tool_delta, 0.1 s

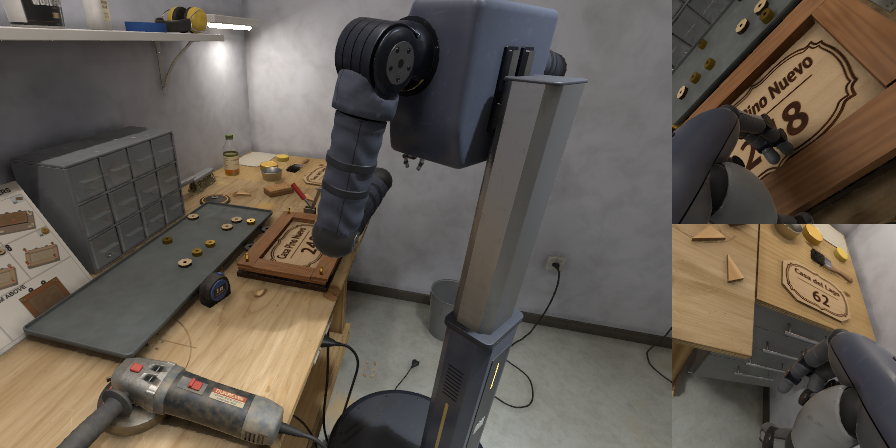R 309 423 1370, 0 100 0, -79 0 61, 18, tips 15 24 125, 15 69 126, 6 44 74, -9 40 66, -21 39 60. L 27 535 974, -2 100 -8, 97 0 -24, 53, tips 15 -13 124, 24 -81 126, 6 -81 126, -10 -40 65, -22 -40 57. Base. Camera 586, 2 45 90, 100 -4 0

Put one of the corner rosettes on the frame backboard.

R500500500500500500501t500500500i500499500m500500500l500500499 L498500476500500500499t500500500i500499500m500500499r500500501l500500501 B500500500
